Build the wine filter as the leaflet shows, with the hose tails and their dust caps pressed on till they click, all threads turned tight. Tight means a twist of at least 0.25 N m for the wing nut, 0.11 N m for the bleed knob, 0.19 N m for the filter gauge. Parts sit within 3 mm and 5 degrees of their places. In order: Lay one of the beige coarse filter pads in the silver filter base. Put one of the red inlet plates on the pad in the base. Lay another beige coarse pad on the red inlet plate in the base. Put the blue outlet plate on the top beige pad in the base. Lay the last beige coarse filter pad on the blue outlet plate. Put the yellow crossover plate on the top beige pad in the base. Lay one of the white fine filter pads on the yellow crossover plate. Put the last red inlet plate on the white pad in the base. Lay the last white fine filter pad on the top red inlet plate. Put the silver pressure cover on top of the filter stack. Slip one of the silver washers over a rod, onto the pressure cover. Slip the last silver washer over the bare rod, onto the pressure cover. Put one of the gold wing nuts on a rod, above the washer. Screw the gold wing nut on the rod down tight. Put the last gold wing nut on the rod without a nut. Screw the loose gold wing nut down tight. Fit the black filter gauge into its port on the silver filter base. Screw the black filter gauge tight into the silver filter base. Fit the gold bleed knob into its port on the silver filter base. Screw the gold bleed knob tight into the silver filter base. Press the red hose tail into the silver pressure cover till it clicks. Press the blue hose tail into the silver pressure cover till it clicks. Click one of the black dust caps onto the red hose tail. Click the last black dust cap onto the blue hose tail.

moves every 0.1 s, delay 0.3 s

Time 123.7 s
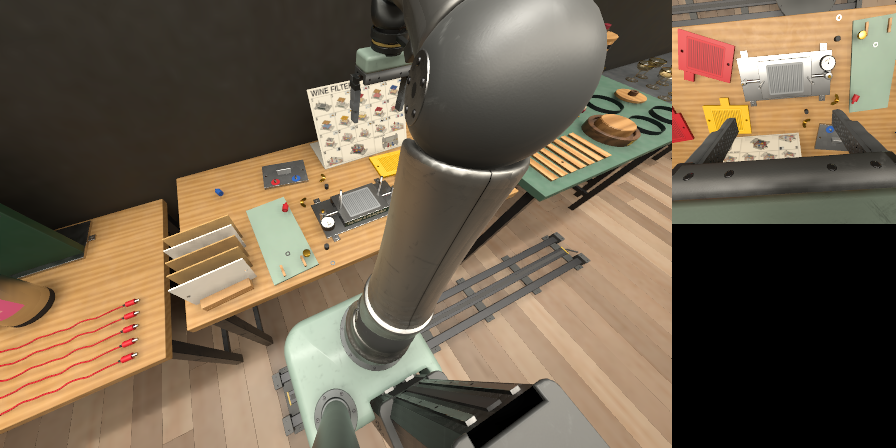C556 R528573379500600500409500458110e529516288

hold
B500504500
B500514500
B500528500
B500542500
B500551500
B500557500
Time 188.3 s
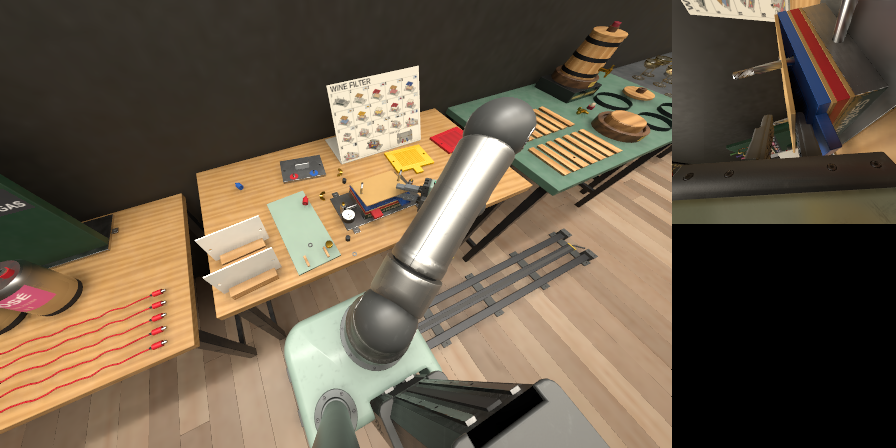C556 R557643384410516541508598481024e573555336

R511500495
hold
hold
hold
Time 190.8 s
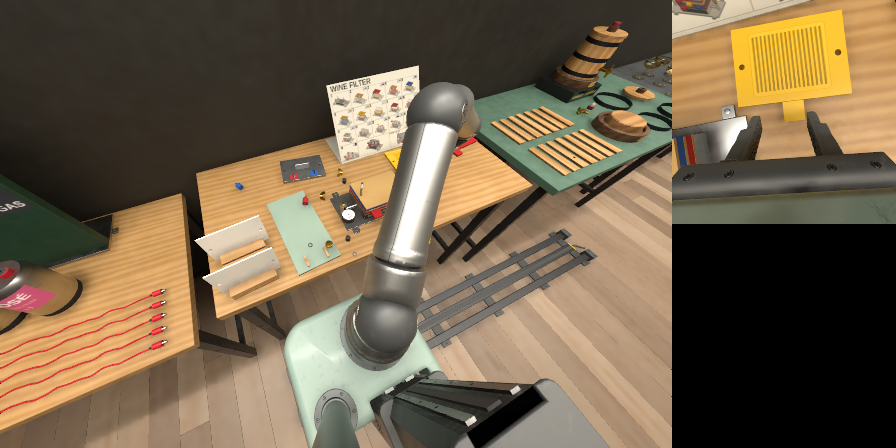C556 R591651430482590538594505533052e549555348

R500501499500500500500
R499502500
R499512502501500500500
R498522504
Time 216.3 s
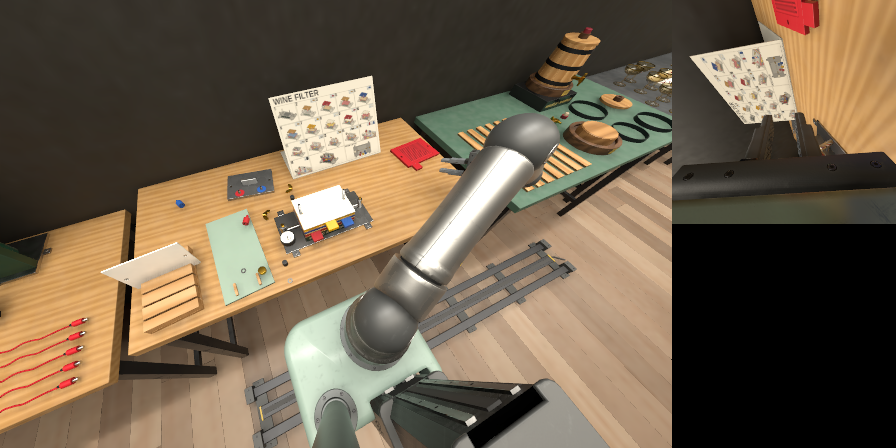C556 R596633406423537553507587450024e581558333

R496504521472516496500
R497504521474518496500
R497504519475520495500
R497505519476521493500
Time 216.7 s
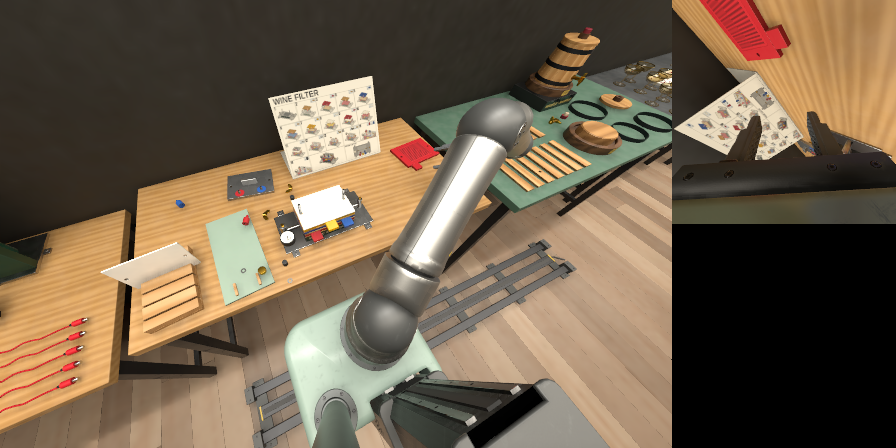C556 R594634415434559546499560420052e569556340

R496506520477521492500
R497506520478523492500
R497508519480524491500
R497511519482524490500
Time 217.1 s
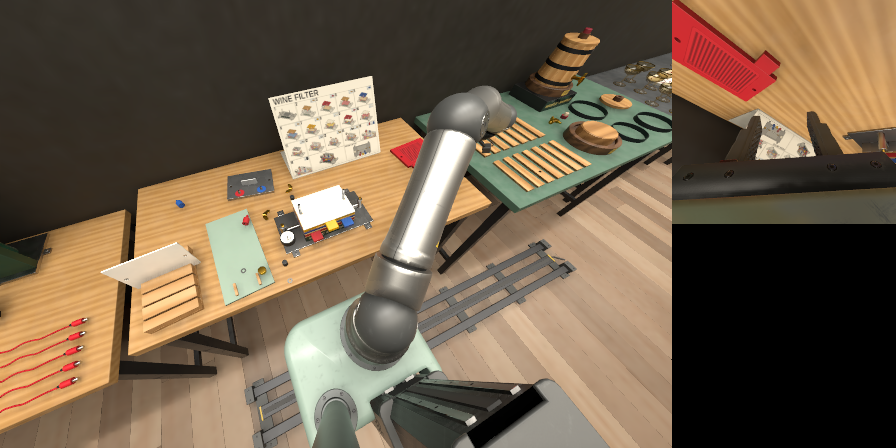C556 R592637425453582532473521406052e558558347

R498514518483525489500
R499521515484526488500
R499526511486525487500
R500528507490520489500
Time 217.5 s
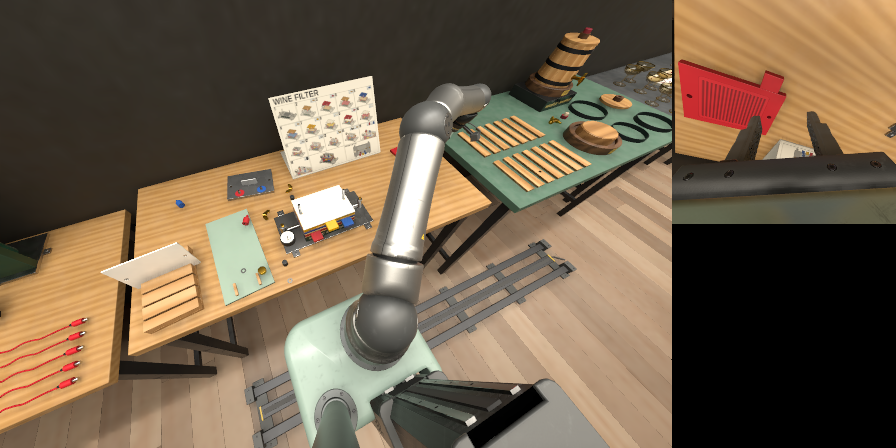C556 R590640434475595517443499418052e548567355

R501526504494513493500
R501516501497507496500
hold
R500500500
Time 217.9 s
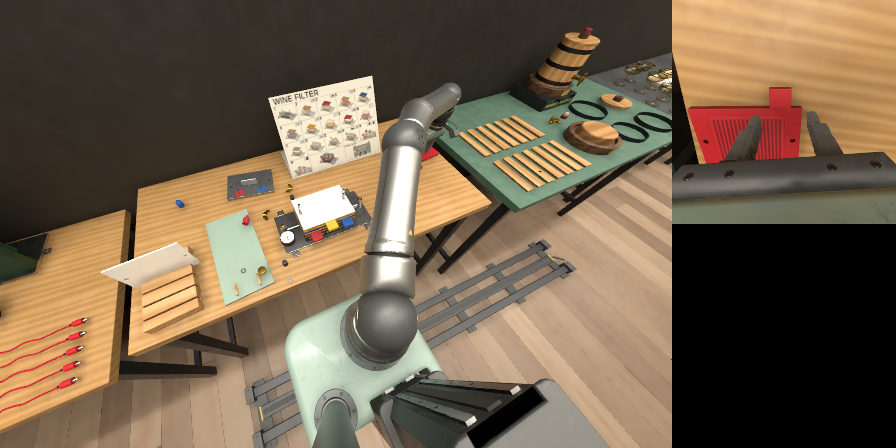C556 R590651439496600502417498444052e543582362

hold
R500502500
R500512500501500500500
R501523500
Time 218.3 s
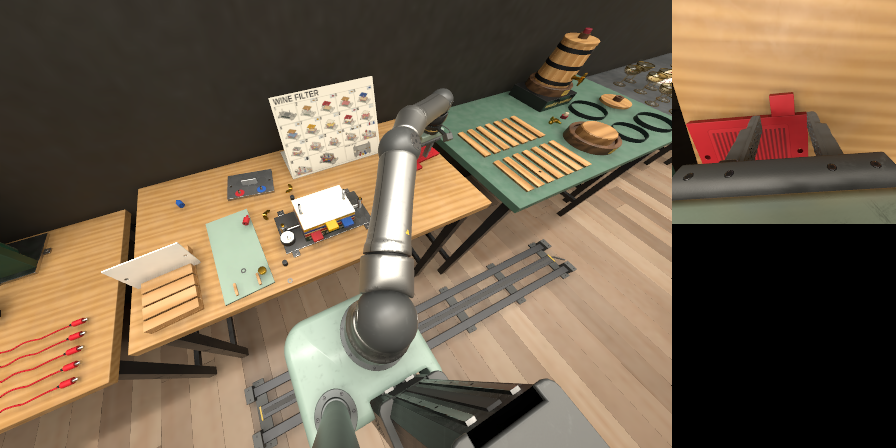C556 R590655439500600499414500449052e542585364

R501523500
R501517500
R501512500
R500509500
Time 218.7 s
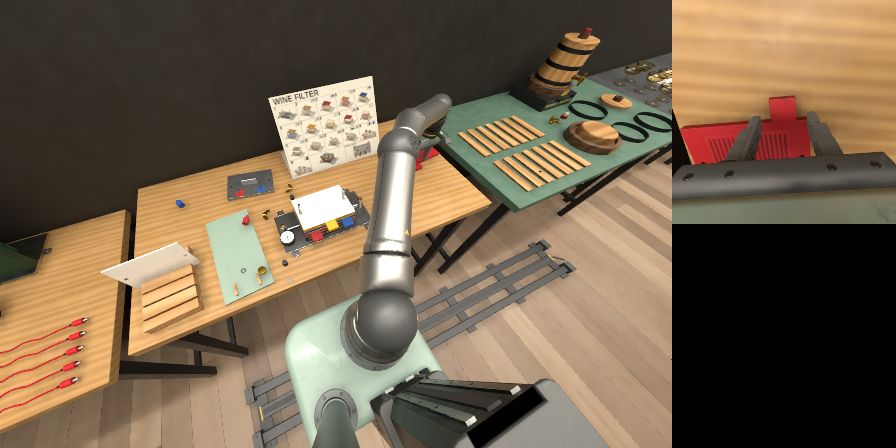C556 R590660439500600500414500449052e542587364

hold
hold
R500500501501500500469
hold
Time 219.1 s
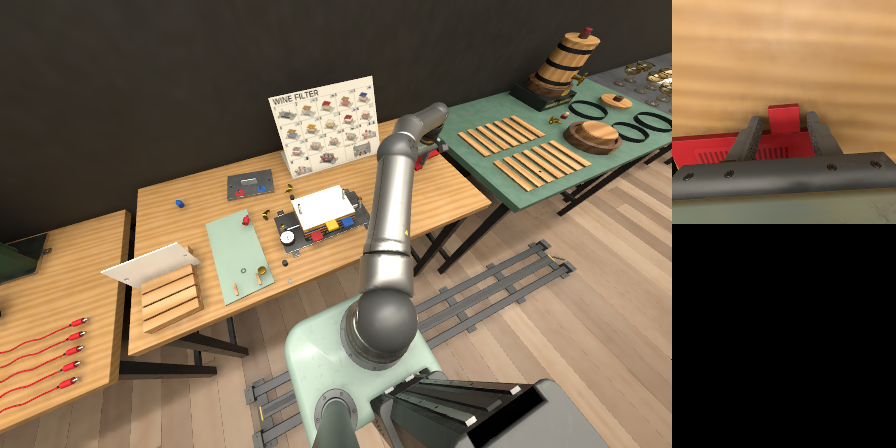C556 R591666439500600500414500449052e542590365

hold
hold
hold
hold
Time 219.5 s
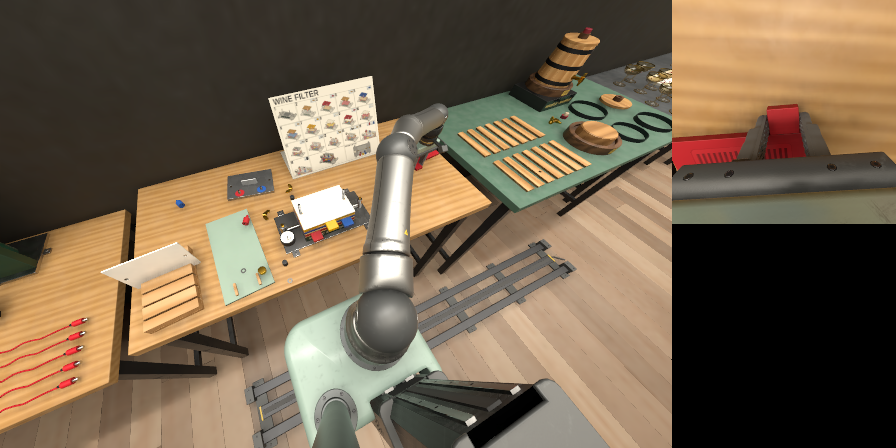C556 R591666439500600501414500449033e542590365

R498479498
R495456495e494470494
R490444490
R485446485500501500500
R479448481
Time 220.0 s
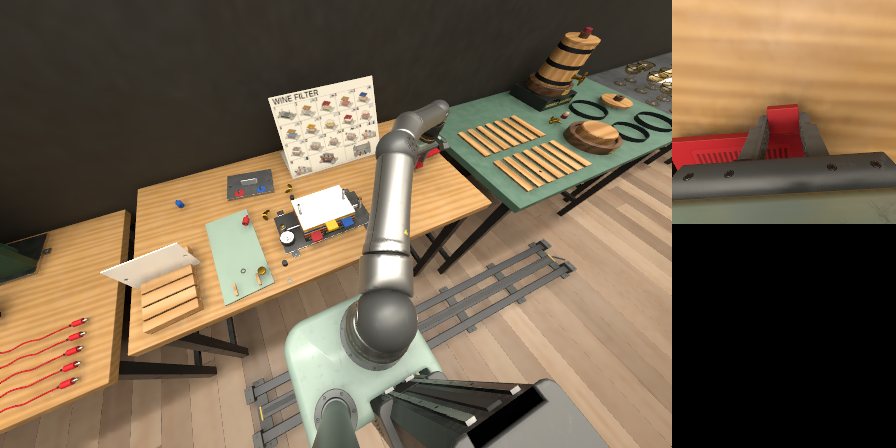C556 R590660438500600500414500449033e541588364

R475453477500501500500
R468463471
R462474466500501500500
R458485463500501500500e460460468
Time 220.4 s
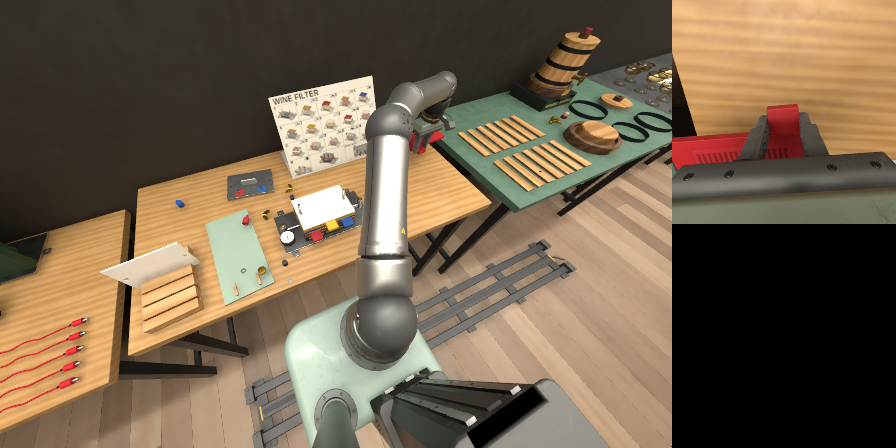C556 R583637431500600500413500450033e532569359

R457494461500501500500e463464465
R456498460500501500500e465468463
R456499460500501500500e469471462
R456500461500501500500e473474460
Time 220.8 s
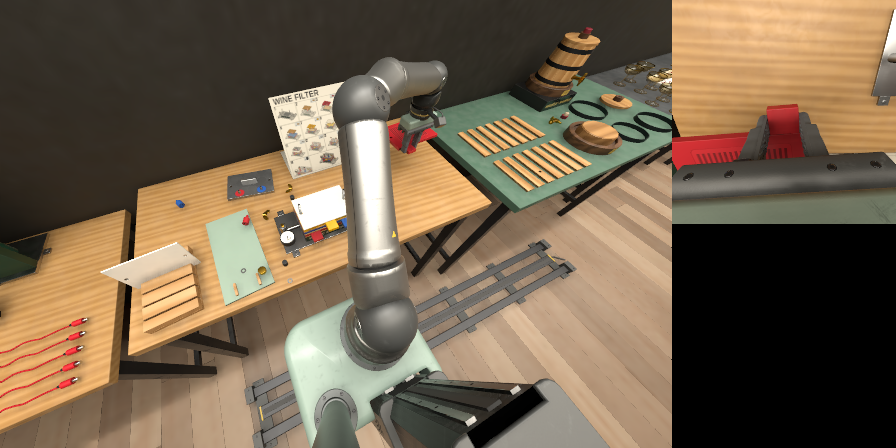C556 R566627416500600500412500452033e515551347

R456500461500501500500
R456499460500501500500
R457499461500502500500
R457500461
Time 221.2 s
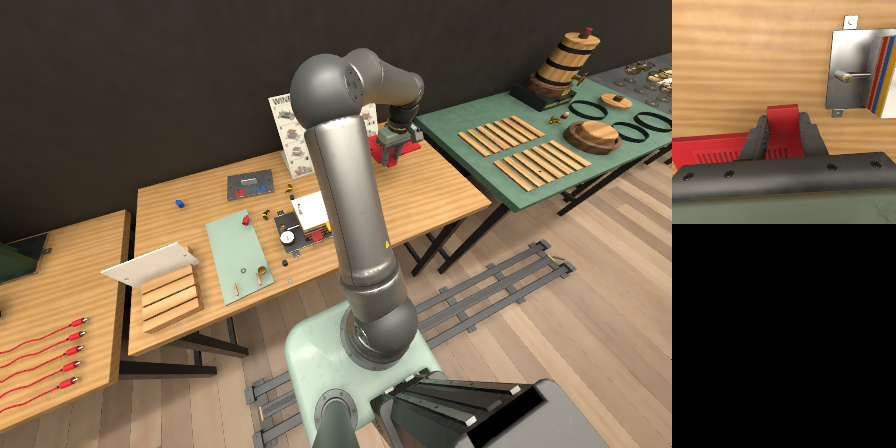C556 R546627398500600500412500453033e501538329

R456500461500501500500e494481453
R456499461e500482453
R457499461500501500500
R457499462
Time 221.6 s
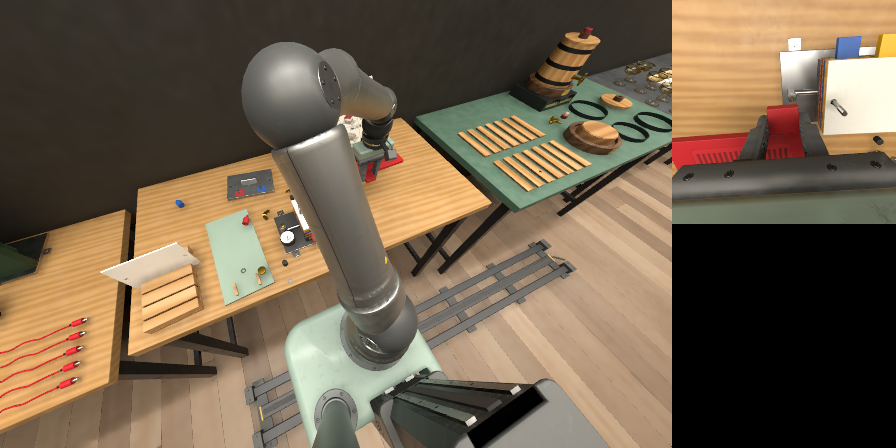C556 R527627380500600500411500455033e493529309

R458499462500501501500
R459501463e494497459
R459501464e471510458
R463502468500500500500e459519460
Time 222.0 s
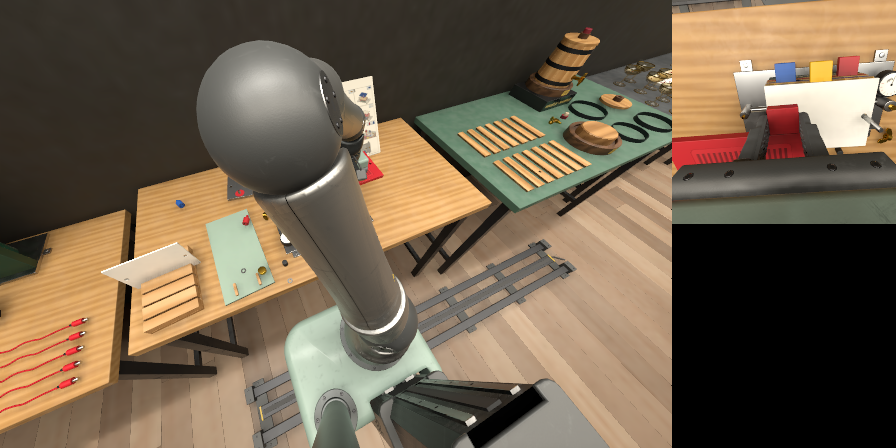C556 R508627362500600501410500457033e493522288

R471505474e461522467
R483509485e469519481
R491512494500500500500e481512495
R497509498
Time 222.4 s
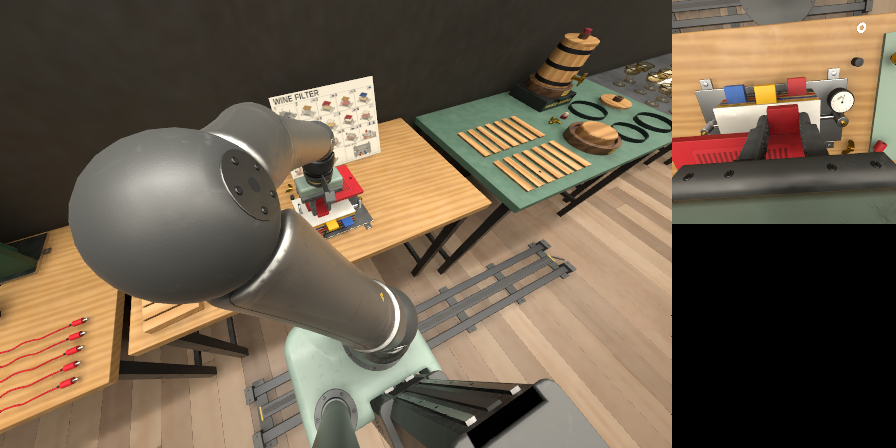C556 R492628347499600500409500458033e484525270

hold
hold
hold
hold
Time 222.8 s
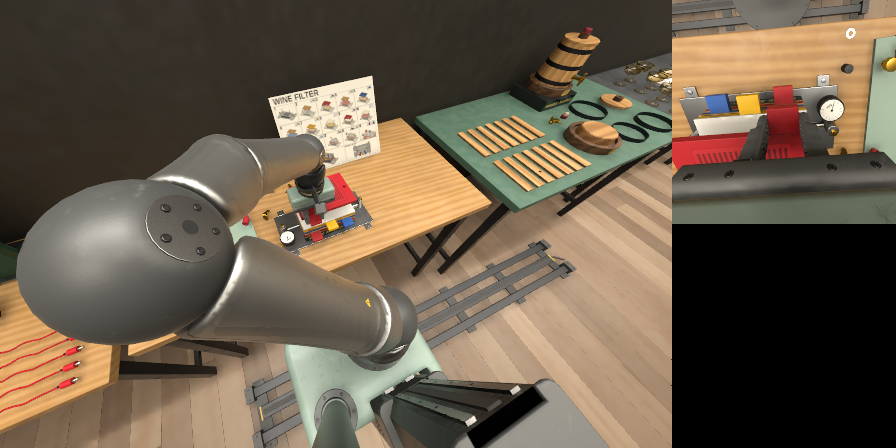C556 R488632344499600500409499458033e475531265

hold
hold
R499499500
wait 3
R500503501501500499500
R500508502
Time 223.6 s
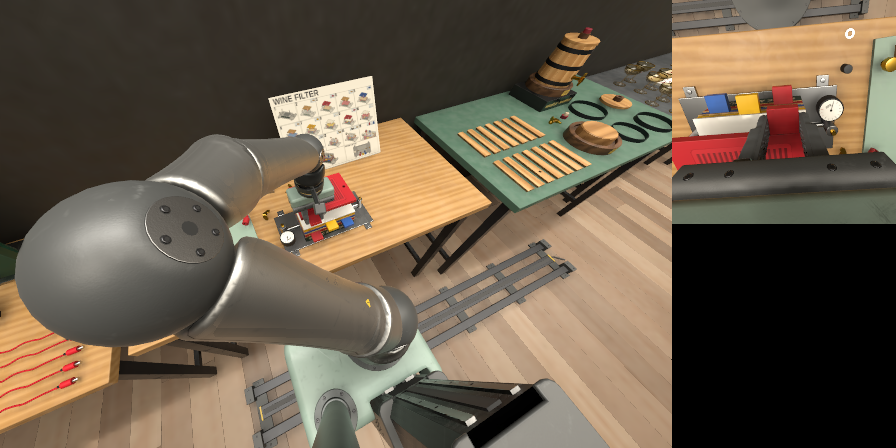C556 R488632344499600500409499458033e475531265

R500511501501500499500
R501512501
R500514500
R500514500
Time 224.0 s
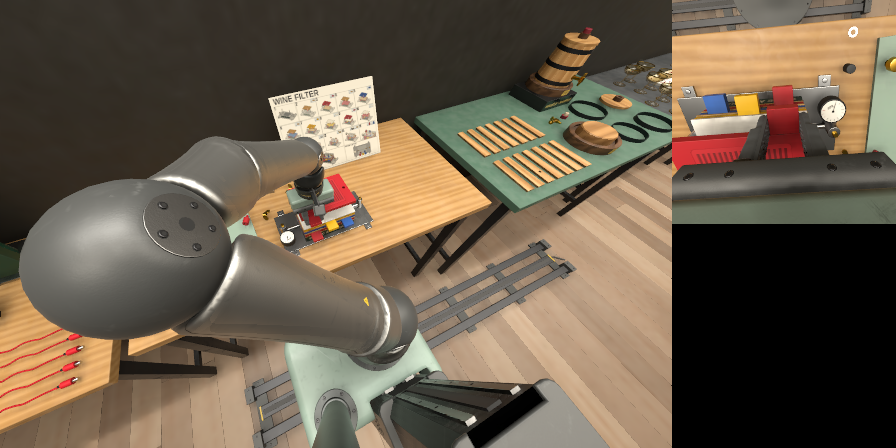C556 R488634344500600500409500458033e474532266

R500508500
hold
hold
R500505500
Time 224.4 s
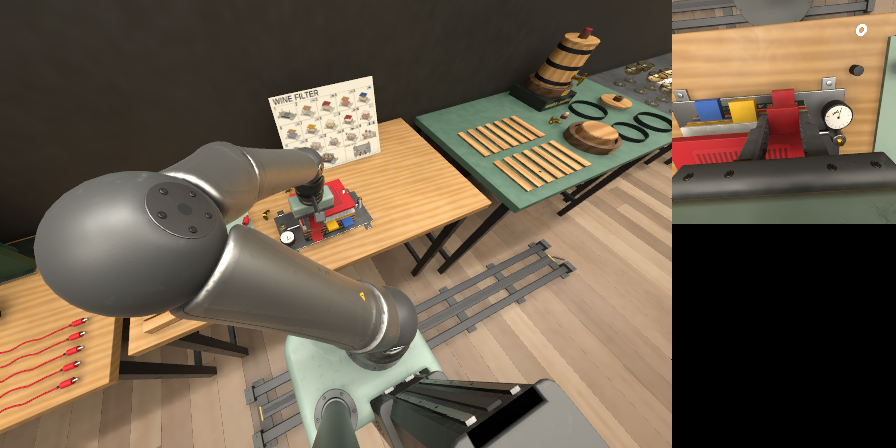C556 R488640344501600500409501458033e471533269

R500511500e499501508
R500511501e499501508
R500507501e499501505
R500503500
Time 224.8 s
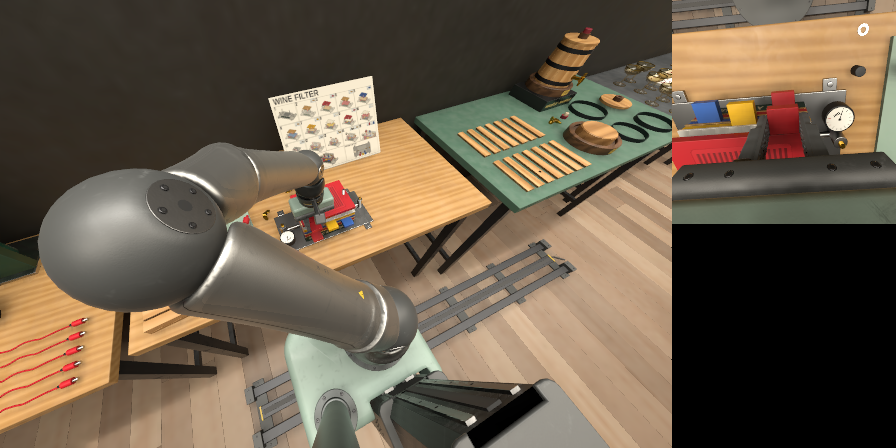C556 R488642344500600500409501458033e471533270

R500501500500500500510
R500500500500500500509
hold
hold
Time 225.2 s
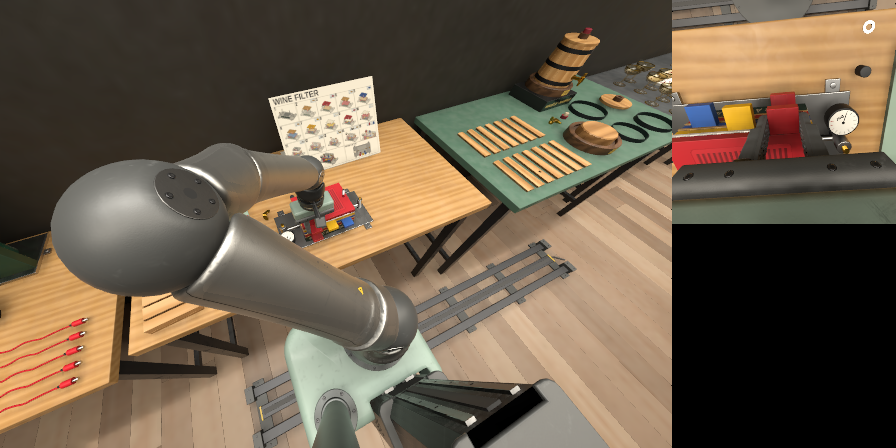C556 R488645345500600501409500458033e471533273

hold
hold
R501490499
R500480499
R500479500
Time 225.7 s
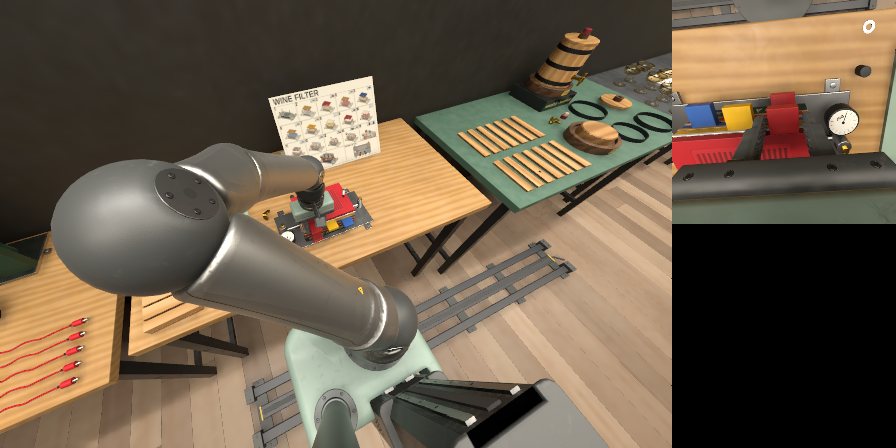C556 R488645345500600501409500458042e471533273

R500484501
R500492500
hold
hold
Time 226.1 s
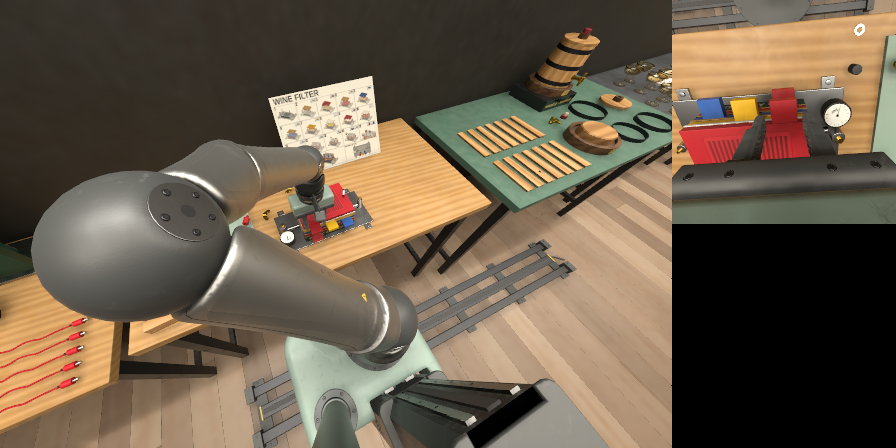C556 R488638345500600501409500458042e473532269

R500500500 B500501500
B500507500
B500518500
B500530500
B500541500
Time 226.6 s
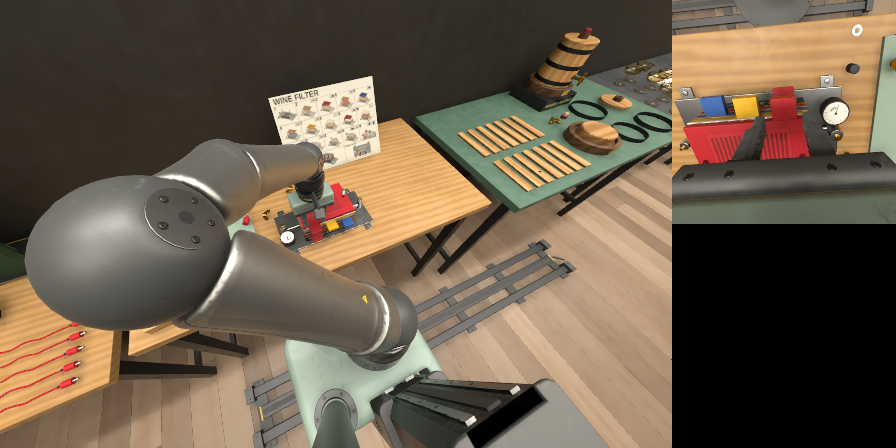C556 R488637344500600501409500458042e473532267

B500550500
B500557500
B500561500
B500562501
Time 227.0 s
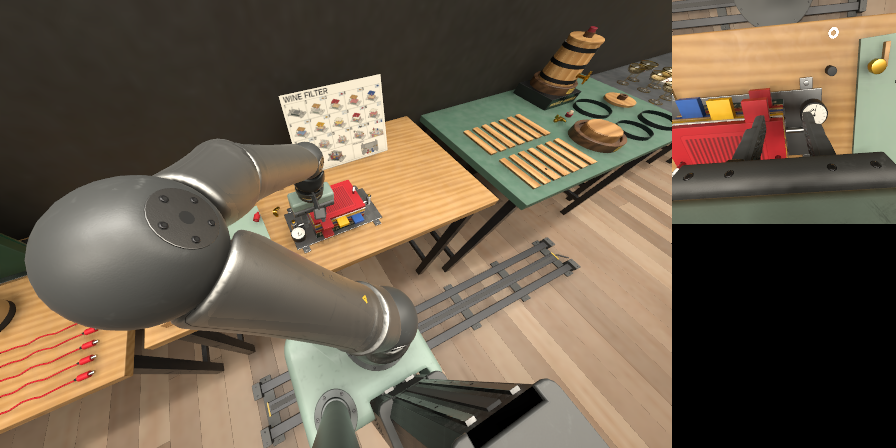C556 R488637344500600501409500458042e473532267

B500561501
B501558500
B501551500
B500543500
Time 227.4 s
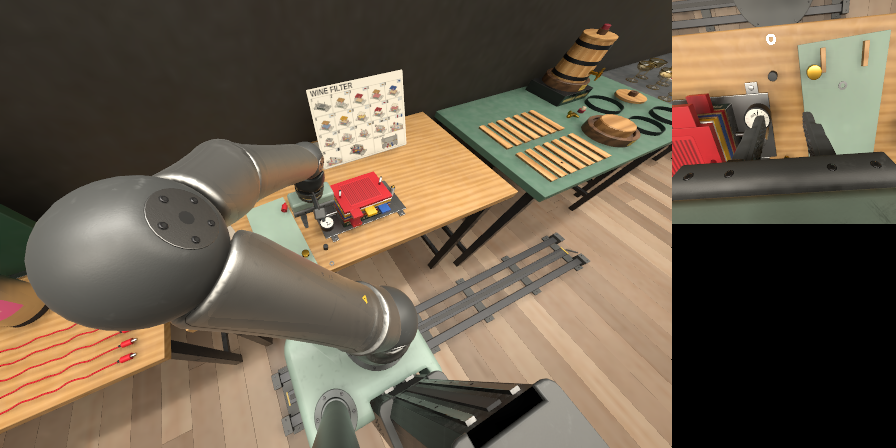C556 R488637344500600501409500458042e470532266

B500533500
B500522500
B500510500
hold
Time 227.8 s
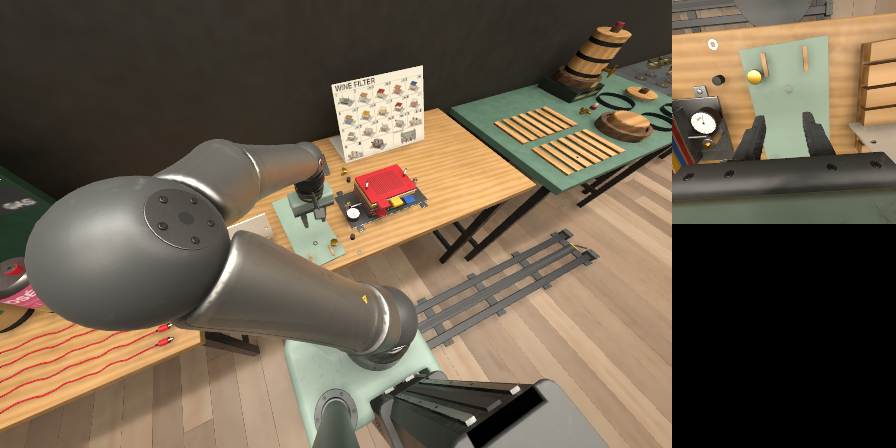C556 R488637344500600501409501458042e471532267

hold
hold
hold
R481494497499489502500
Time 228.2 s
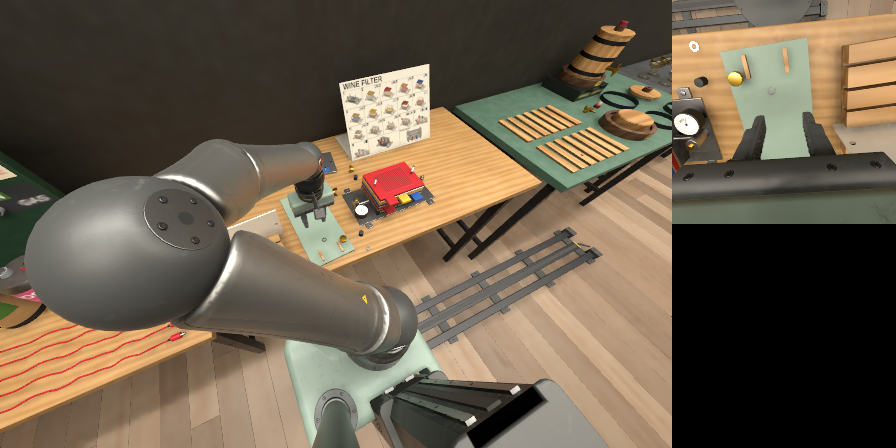C556 R488637344500600501409501458042e473532268

R463489494498478504500
R458487493498473505500e519488495
R460488495499471506484
R463488494499470507500
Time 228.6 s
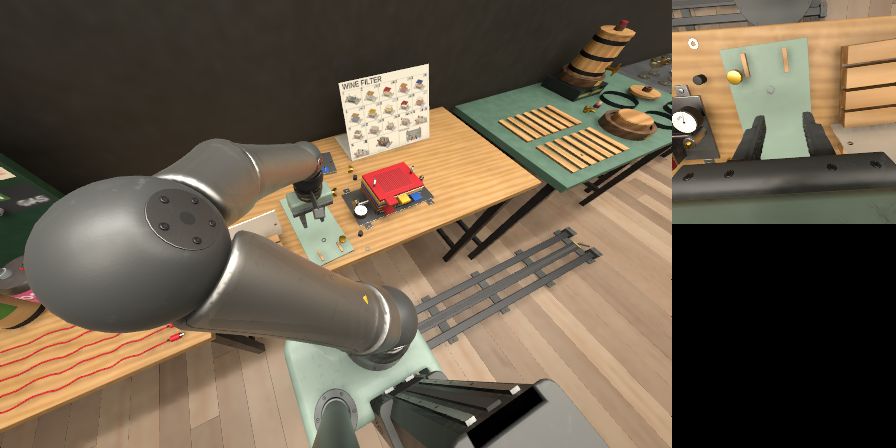C556 R485636344499600500412499452042e474531266

R464489494500471508500
R466489495501471508500
R467489495501471508500
R466490495501471508500
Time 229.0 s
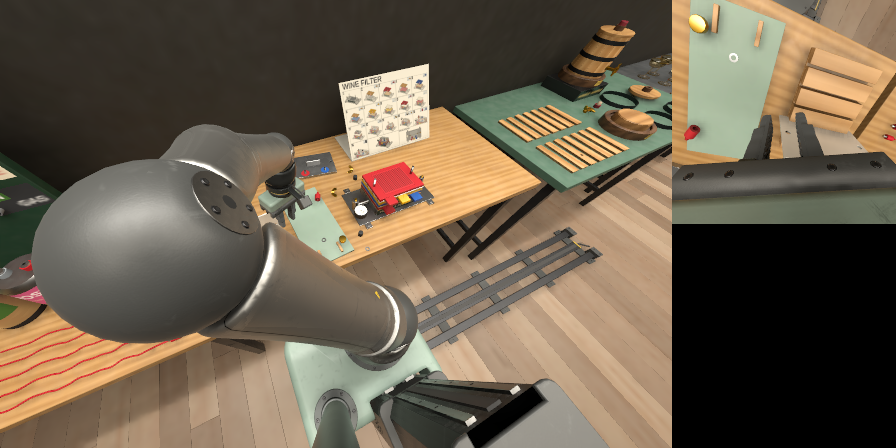C556 R467630341491600496442491419026e482526266

R466490495502471508500
R465489494503471509500
R463488494504471510500
R459488494505472510500
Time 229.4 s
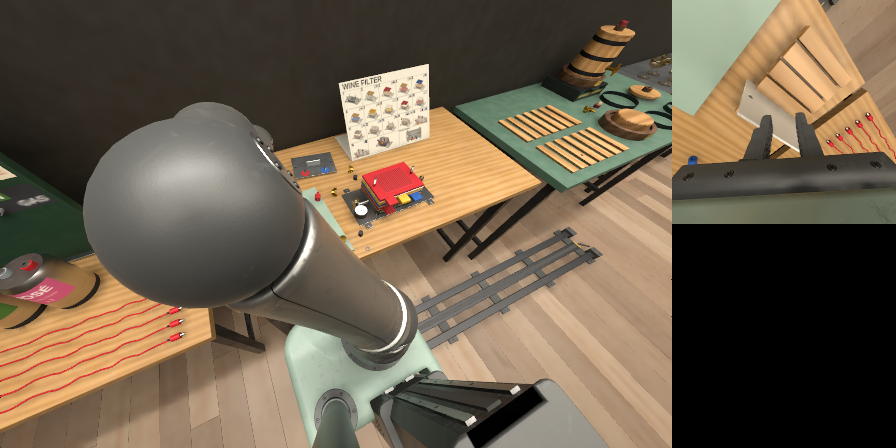C556 R452625338482598491484488402026e488523269

R459491494505474509500
R469501495503481507500
R481509497502490504500
R491507499501496502500
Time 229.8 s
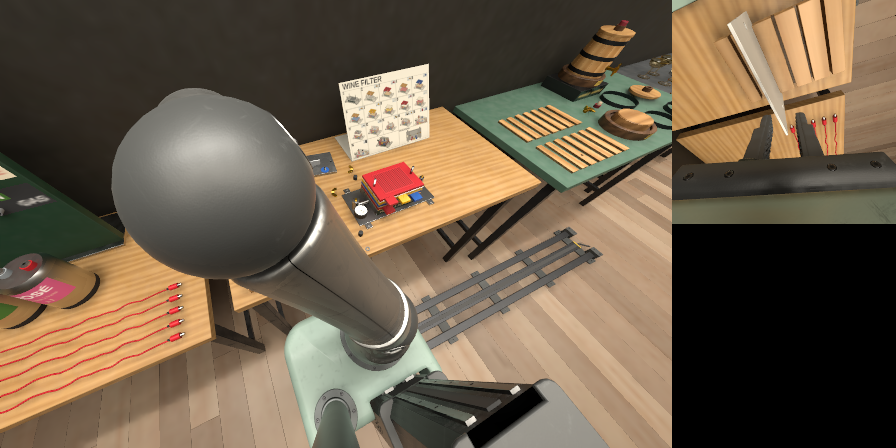C556 R435620335474596487530495405026e489523273

hold
hold
hold
R500501500
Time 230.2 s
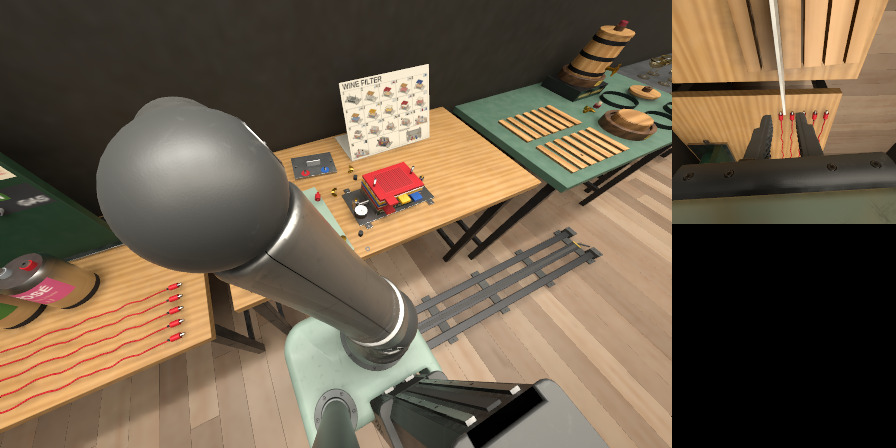C556 R425622334470594485548501412026e484525274

hold
R499508499
R497523499499500500500
R496530499
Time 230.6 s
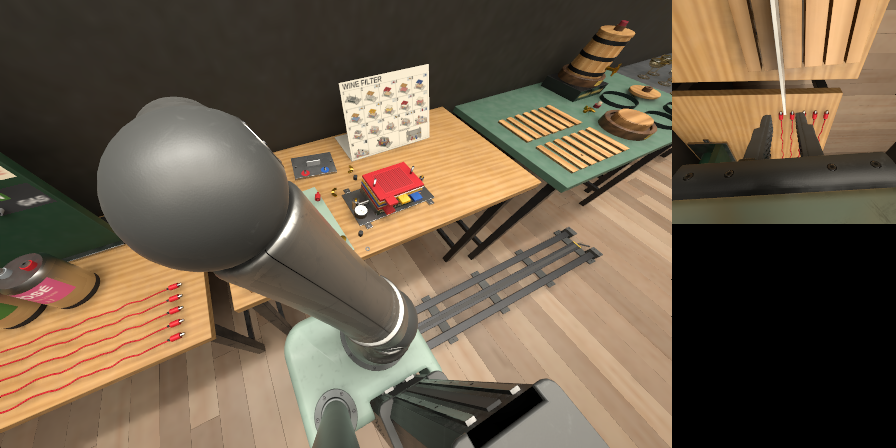C556 R425622334470594485548501412026e484525274

R497526499
R499518498
R499513499
R499507499
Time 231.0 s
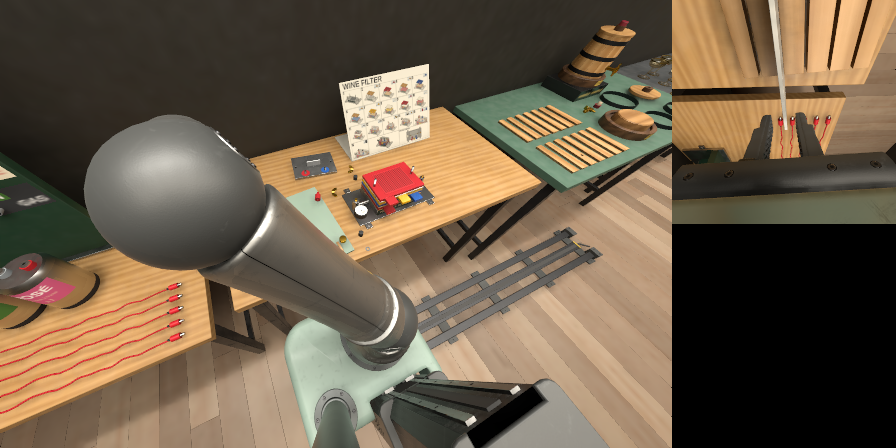C556 R424631333470594484548500412026e479528276

R500503500
hold
hold
R500499500500500500494
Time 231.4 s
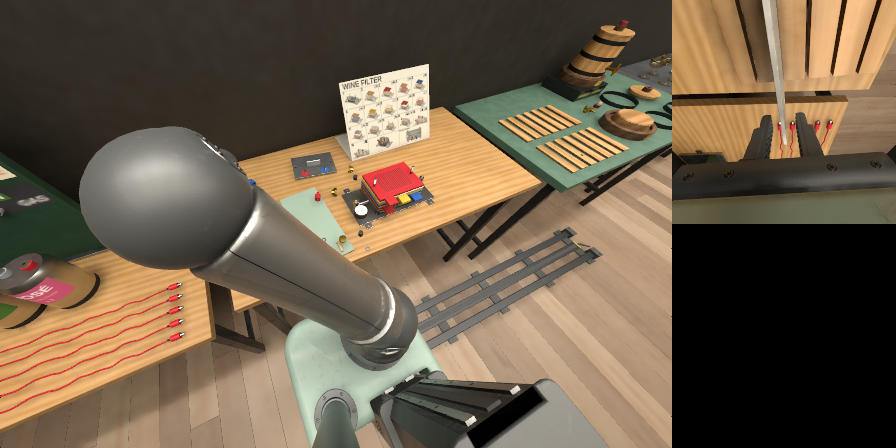C556 R423636333470594484548500412026e476530277

hold
R500500500500500500494
hold
R500500500500500499495
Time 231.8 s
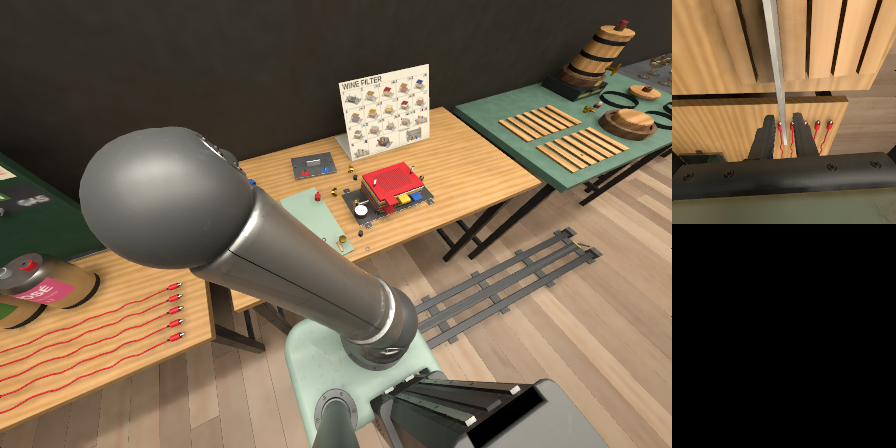C556 R423636333470594484548500412020e476530277

hold
R499500500500500500497
hold
R500500500500500500497
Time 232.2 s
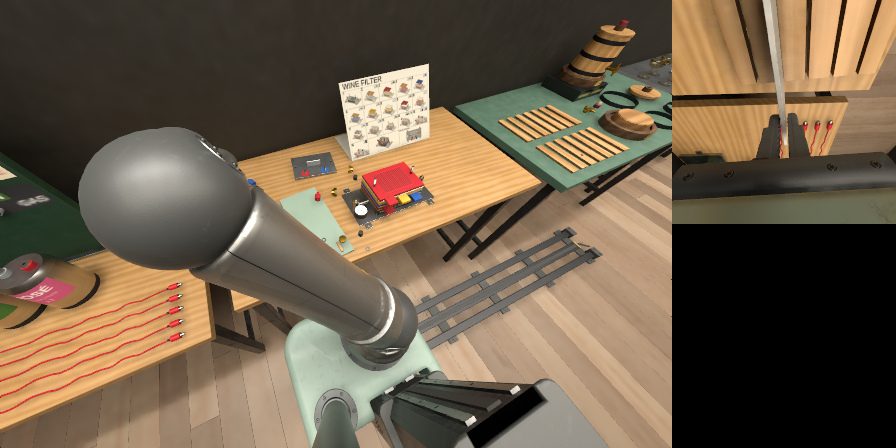C556 R423636333470594484548500412008e476530277

hold
hold
R500500500500500500504
hold
hold
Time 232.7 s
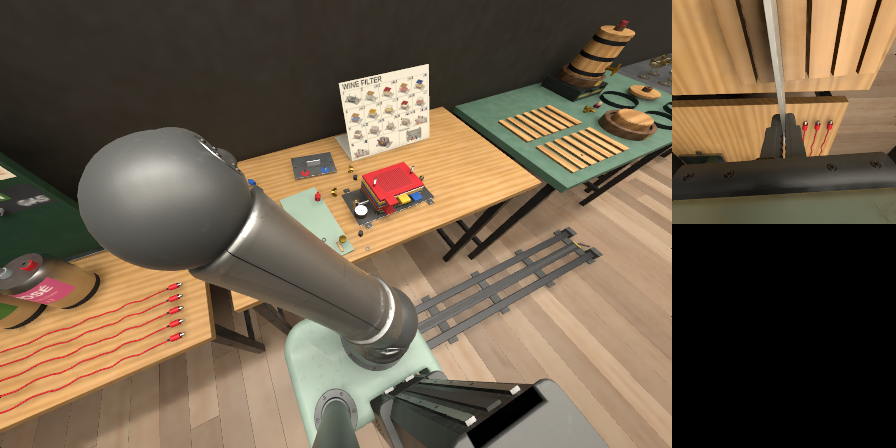C556 R423636333471594484548500412003e476530276

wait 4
R501500500
hold
hold
hold
R507481503500500501500
R516464506502498503500
R531465512507495510500
R541475518512492516500
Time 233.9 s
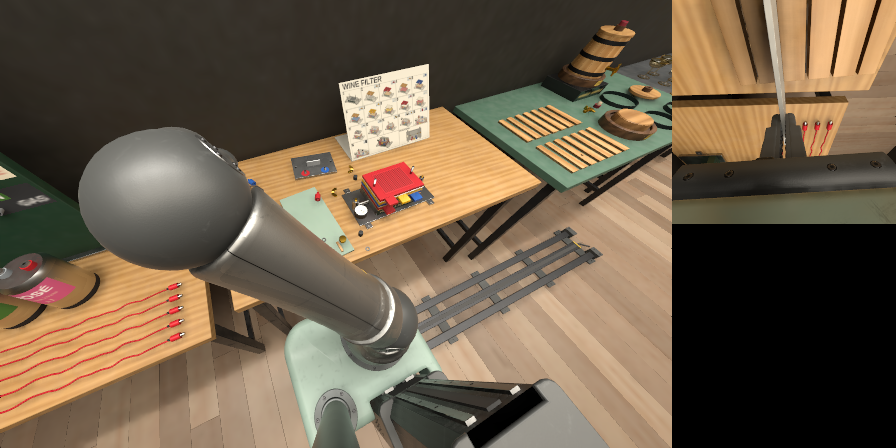C556 R424636333471594484548500412003e476530276

R548481521516490518500
R549484520518490517500
R549486520520491517500
R550486521521491517500
